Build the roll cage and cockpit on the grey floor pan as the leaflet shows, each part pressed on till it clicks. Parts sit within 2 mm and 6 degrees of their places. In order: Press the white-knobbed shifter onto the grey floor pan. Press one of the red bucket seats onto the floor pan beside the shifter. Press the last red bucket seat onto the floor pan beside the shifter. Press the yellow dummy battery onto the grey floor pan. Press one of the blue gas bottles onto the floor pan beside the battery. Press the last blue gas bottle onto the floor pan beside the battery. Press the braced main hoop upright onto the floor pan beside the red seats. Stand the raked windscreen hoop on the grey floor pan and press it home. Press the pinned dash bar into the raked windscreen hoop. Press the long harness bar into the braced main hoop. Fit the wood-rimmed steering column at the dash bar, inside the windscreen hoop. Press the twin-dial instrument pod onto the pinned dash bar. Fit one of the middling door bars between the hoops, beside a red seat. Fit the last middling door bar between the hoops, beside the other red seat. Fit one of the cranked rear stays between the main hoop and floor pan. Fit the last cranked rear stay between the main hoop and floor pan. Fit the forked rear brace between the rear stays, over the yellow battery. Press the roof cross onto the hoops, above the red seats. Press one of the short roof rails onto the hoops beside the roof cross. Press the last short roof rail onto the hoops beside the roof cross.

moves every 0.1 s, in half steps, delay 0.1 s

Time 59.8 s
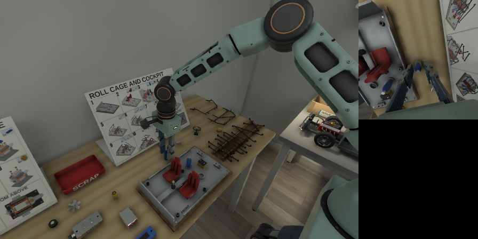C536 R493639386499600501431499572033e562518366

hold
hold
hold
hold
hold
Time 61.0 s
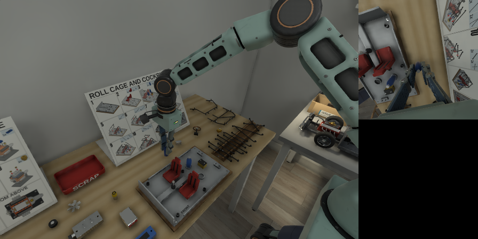C536 R493628385499600501431498572019e567510362

R543416468
R563440456
R576464445
R585488440
R587506438
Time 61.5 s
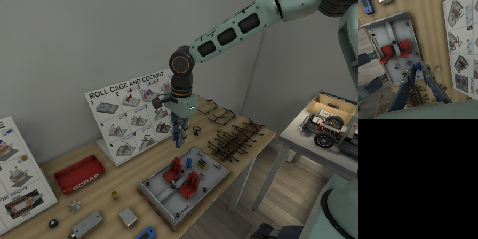C536 R509611374498600502431498572019e582492350

R579532442497498498500e535474474
R568554449
R546570468
R524572483
R508558493
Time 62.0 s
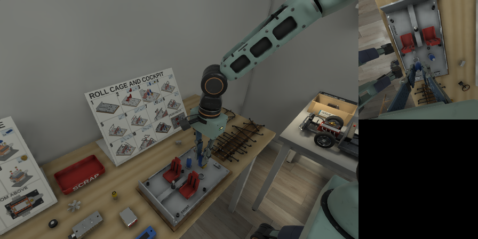C536 R526624361499600500430499571019e584491348

R501540498
R500518500
R502506501
hold
hold
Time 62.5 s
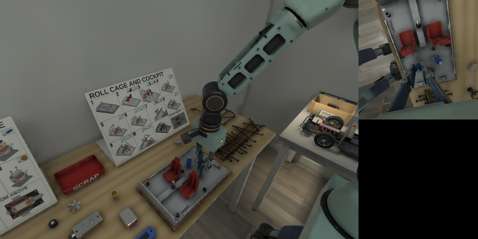C536 R527631361500600500430500571019e581493351

R500502500
R500506500
R500508500
R500508500
R501512498
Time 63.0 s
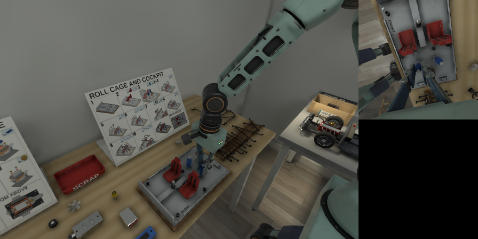C536 R527633361500600500430500571019e581494351

R501514498
R500510500
hold
hold
hold
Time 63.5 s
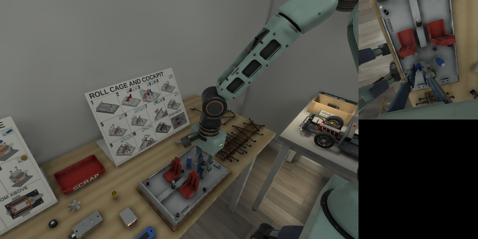C536 R527635361500600500430500571019e579495352

R500504500
R500510500
R500512500
R500514500
hold
hold
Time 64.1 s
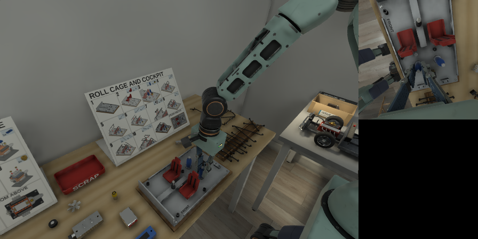C536 R527635361499600500430499571019e579495352

R500504500
R502498501
R502496501
hold
hold
R500498500500500500510
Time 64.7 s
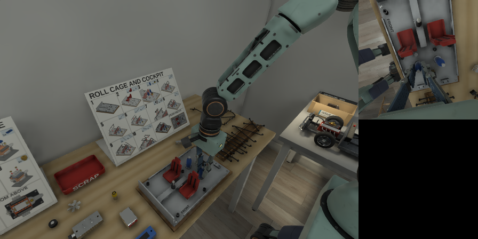C536 R527635361499600500430499571019e579495352

R500498500500500500508
hold
hold
R500502500
hold
hold
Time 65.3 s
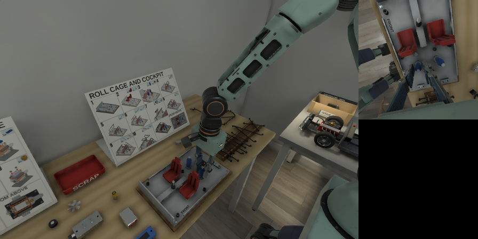C536 R527635361499600500430499571027e579495352

hold
R500482500
R502460501
R507438511
R514430524502500501500
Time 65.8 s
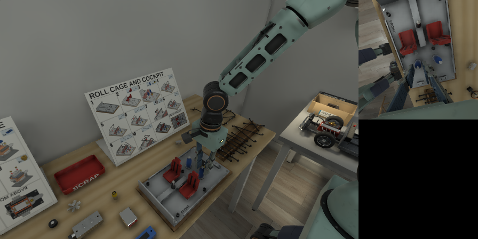C536 R527627362499600501430499571027e584491349

R528448552503500502500
R542472579505500504484
R548492594503500505500
R550498595503498505500
R551500594505498504500e545512527
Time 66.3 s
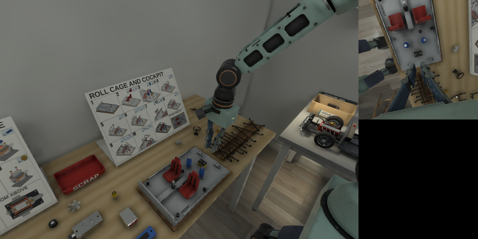C536 R538619382495600504430494571011e597488349

R551500594506500505500
R550500595506500505500
R548500594506498505500
R551502594506498505500
R551502594508500506500
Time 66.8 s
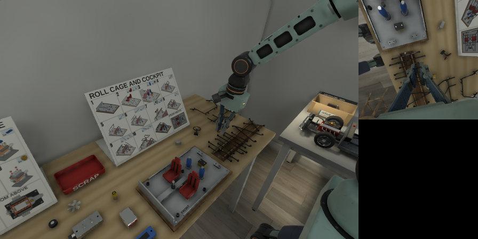C536 R552620408490599509429487569011e608493356

R549500592508500506500
R550500595506500505500
R550502595506500505500
R550504595506500505500
R549512592506500505500
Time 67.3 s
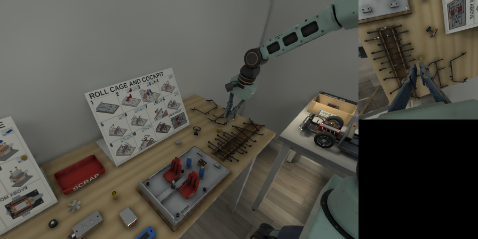C536 R566620433485598513430480568011e619502365

R546526590508498506500
R539548574
R529562554508500503500
R514560531
R503546512e506528518
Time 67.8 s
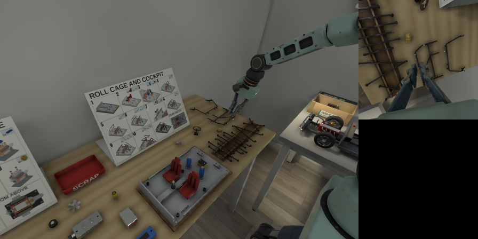C536 R575632450482597517430475567011e625516375

R496524502e505516509
R498508499502500501500e502502501
hold
hold
hold
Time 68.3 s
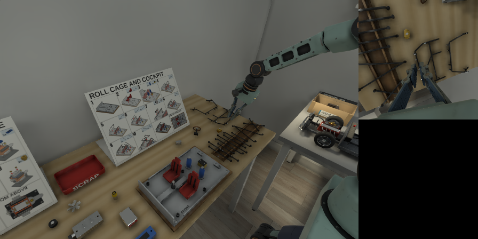C536 R575636451481596518430474567011e625518376

hold
R495518503
R492534507
R492540507
R495530506
R498516503
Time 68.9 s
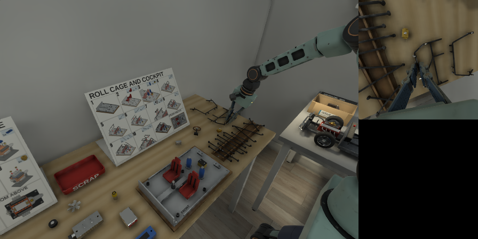C536 R573643452481596518430474567011e624523379

hold
hold
hold
R500500500500500500489
hold
hold
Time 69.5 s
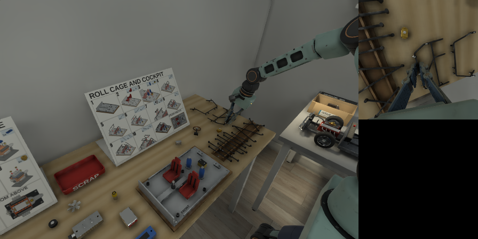C536 R573643452481596518430474567008e623523379

hold
hold
hold
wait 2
R498480499
R498458499500500497500
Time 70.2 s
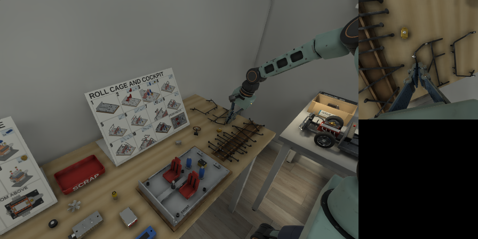C536 R573643452481596518430474567003e624522379

R499432502495506493500
R497416500489514491500
R494410498484520488500
R491412495481524482500
R484418488478528483500
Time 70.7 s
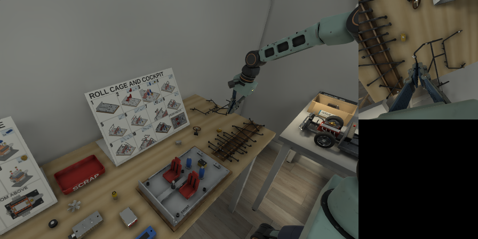C536 R573623452490599512437484576003e616513375

R479424478477528484500
R475432467477528484500
R467440458474528485500
R462458452473528486500
R458472447473528489500
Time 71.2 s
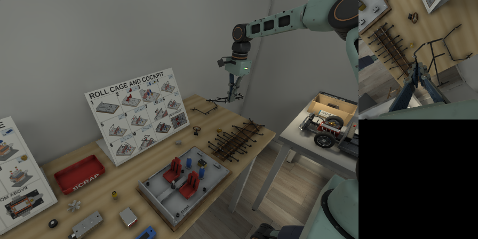C536 R565604444505599491458510590003e602513375

R456482443473530489500
R457490441472530491500
R457500441472528493500e476532517
R459502442472528496500
R460502441471528498500
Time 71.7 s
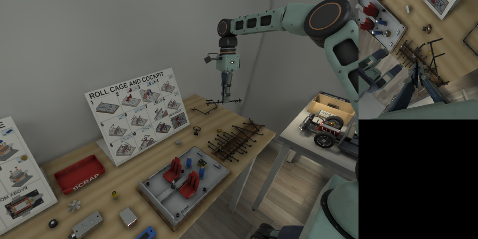C536 R554601428507594465485535592003e593519379

R459502439471528498500
R459504442473528499500
R459504439470528502500
R461502439471528505500
R461502439472528503500
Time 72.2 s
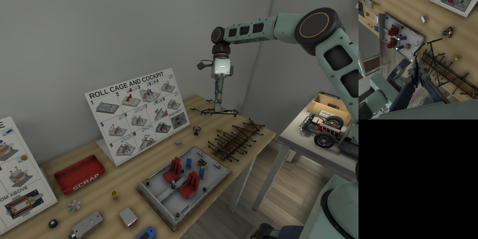C536 R542602412495581442508559581003e593523381

R461502439472528506500
R459504439474528507500
R460504438473530509500
R461502436474530510500
R462502435476530511500
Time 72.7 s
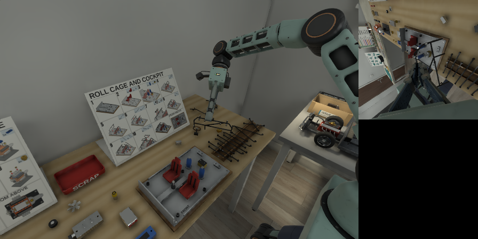C536 R532603395473563427523577559003e600522381

R461502433476528514500e547496499
R461504433476528514500e548502500
R459506432476528514500
R456512430479530517500
R459520432481530518500
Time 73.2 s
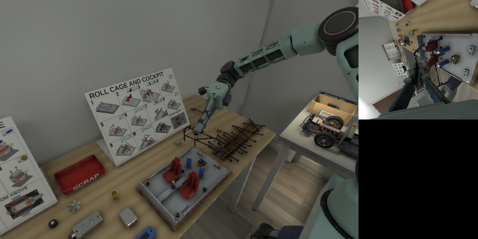C536 R520604377447542426525591533003e611523381

R471542449482524516500
R484560469487518513500
R493558487494510508500
R498542496
R500522500
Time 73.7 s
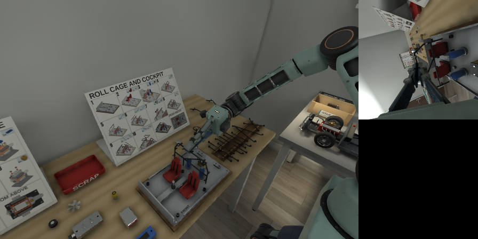C536 R515616367431526432518597518003e617536386

R500508500
hold
hold
R501506498
R502510497
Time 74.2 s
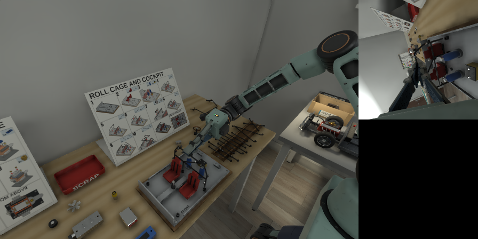C536 R515618367431527432519596519003e617536386

R501510498
R501508498
R500512500
R500516500
R500512500
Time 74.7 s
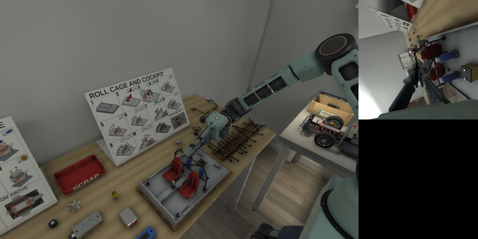C536 R515622366431526432519596519003e617539387

hold
hold
R500508500
R500514500500502500500
R500516500
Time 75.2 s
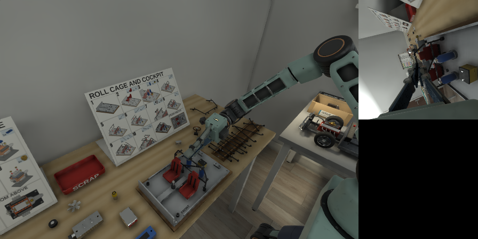C536 R515622366431525432518597518003e617540387

R502520501
hold
hold
R500508500504500495500
R501498498
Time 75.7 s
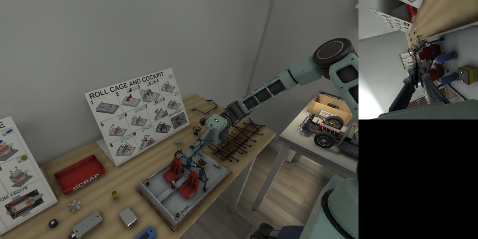C536 R515622366430524432517597517003e617541388

R501496498
hold
hold
R500498500500500500510
R500500500500500500507
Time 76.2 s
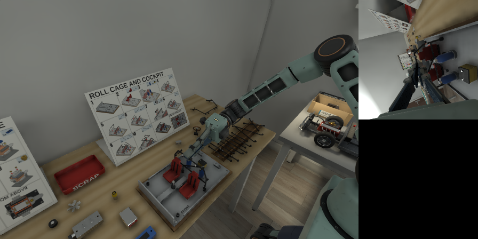C536 R515622366431527433519596518006e617539387

hold
hold
hold
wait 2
R511492511
R521480525501504498500
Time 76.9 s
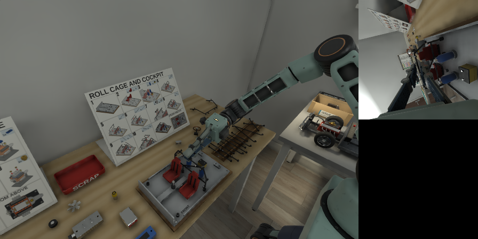C536 R516622367431527433519596519013e617538387

R530466546505514494500
R532460566509524489500
R534472580510530487500
R536488590511534486503
R538496594510536485503
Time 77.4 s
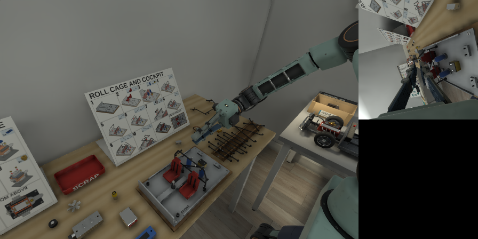C536 R525614386421539453533592520013e626524379

R536496590508534483503
R535498591508534483495
R536498590506534482500
R535498588505534481500
R532496586504534482500
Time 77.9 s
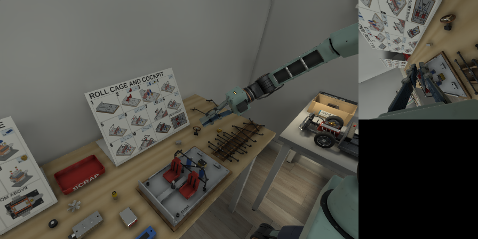C536 R535613410418554481553584512011e629514372

R532498586504534482500
R532498586502534481500
R532498586500534480500
R530496588500536480500
R530496588499536482500
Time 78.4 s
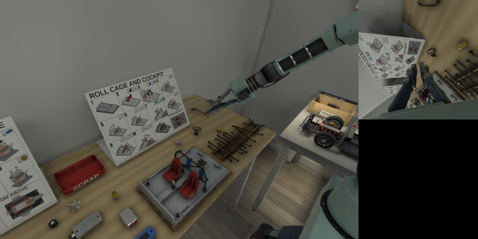C536 R543612433427568507567574493011e623507368

R530498588498536480500
R531500590498534480500
R529500592496534482500
R531508590494534482500
R530520588492534481500
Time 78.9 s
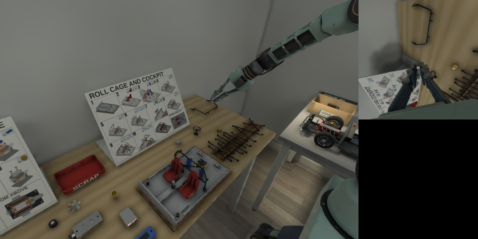C536 R551612455442578523572562470011e612506369

R527540582492536481500
R523560574492536484500
R516580554491534485500
R510590533491530485500
R500578516493524489500
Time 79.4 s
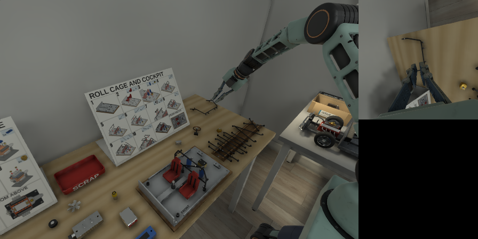C536 R557629475465589530566546441011e593521379

R498554506498514493500
R499528502500506497500
hold
hold
hold
hold
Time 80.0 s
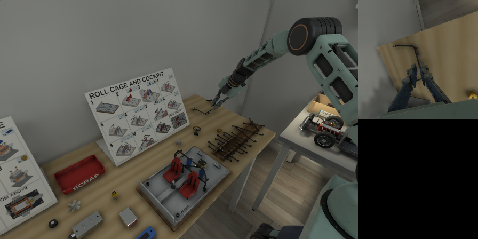C536 R557636476469590531563544436011e589525381

R495518503
R491534508
R489538511
R491528511501500498500
R495516506
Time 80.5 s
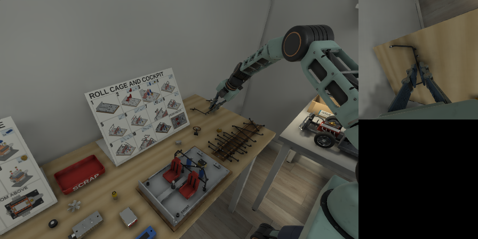C536 R555642477470590531564543436011e588530383

hold
hold
R500502500500502500489
hold
hold
hold
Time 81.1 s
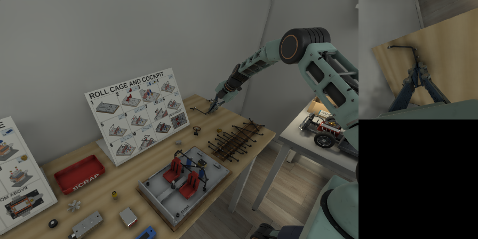C536 R554644478470590531563543436003e587532383

R500500500
hold
hold
R500482500500498500500
R500458500498496499500
R500430500494490495500
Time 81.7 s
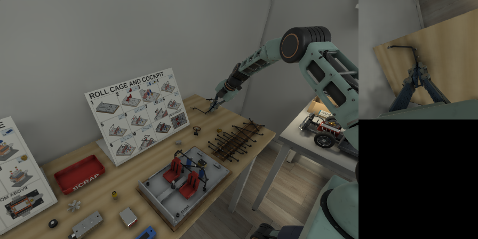C536 R555639478470590531564543437003e587529383

R497410500490482490500
R497398498490478487500
R493394492488476486500
R491390485488476486500
R487394477490476484500
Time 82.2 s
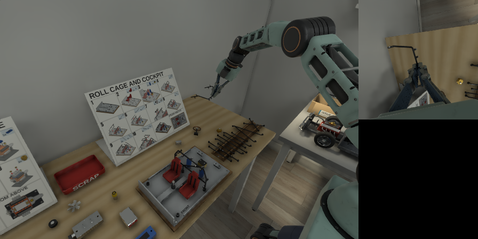C536 R553615477475595519578531446003e584526380

R480400464490474484500
R476410450489474481500
R469424432490474480500
R463442417492474481500
R459466407492472481500
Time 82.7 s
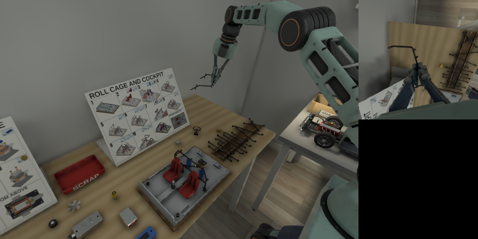C536 R546590461489599506593512466003e577517373

R457484400492472481500
R455496398493474479500
R456500397495474478500
R455502396495472478500
R455500398496474479500
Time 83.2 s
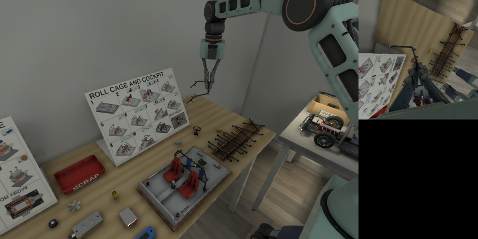C536 R534588434508600501599493490003e567504356

R455500398498474480500
R457500400499474479500
R456502397499474479500
R456502397500474480500
R458502398503474480500
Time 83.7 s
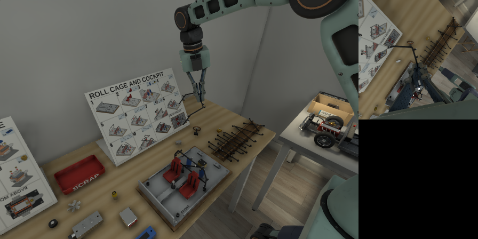C536 R522589407526597505595474514003e559497339

R458500398503474480500
R456502397503474480500
R456500397505474481500
R458502395506474482500
R458502395506476482500
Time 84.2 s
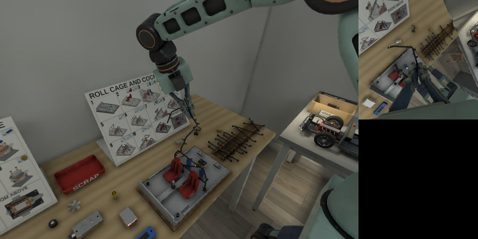C536 R511589381539591517584458533003e554495326

R459504397506476482500
R459508397508476483500
R460518399510476485500
R462532403510476485500
R468556418510476485500
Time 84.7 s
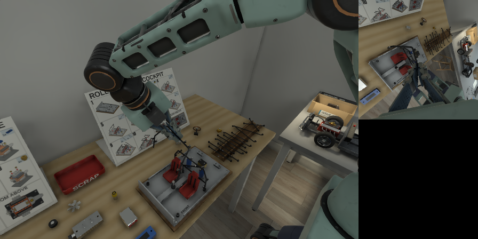C536 R499593351547581536565441547003e544499309

R475578435510478487500
R484586462507482491500
R494580485505488494500
R500562497502494497500
R502540501
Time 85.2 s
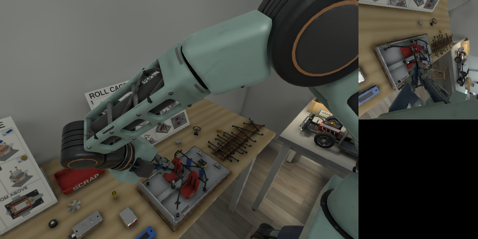C536 R495613342548573548553432551003e533510302

R502520501
R502506501499500502500
hold
hold
R500504500
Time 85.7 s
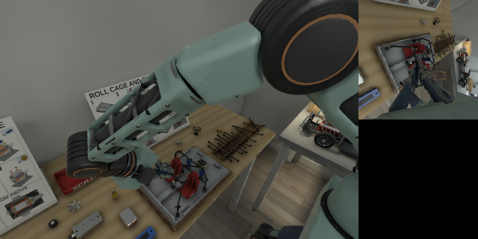C536 R496616342548574547553433552003e532511302

R500510500
R502510501
R502508501
R500510500
R500516500
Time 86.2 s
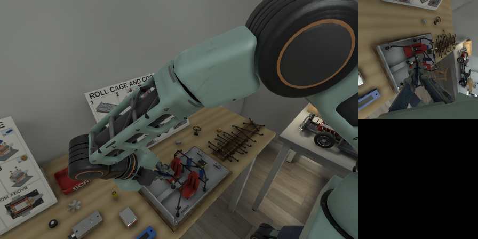C536 R496618342548574547553433552003e532512302

hold
R500504500
hold
hold
R500508500
R500514500
